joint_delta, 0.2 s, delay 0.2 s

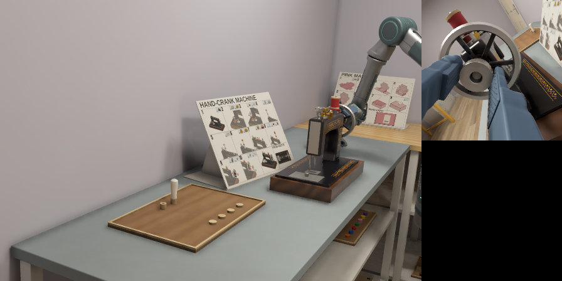R joints 50 51 110 65 98 70, 452 -156 174, 40 92 0, 55 -24 -80, 38. Torso joints 167. Base. Camera 759 1748 521, 8 -97 -23, -99 -10 5

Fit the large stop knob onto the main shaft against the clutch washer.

R504500511490497849495 B500500500
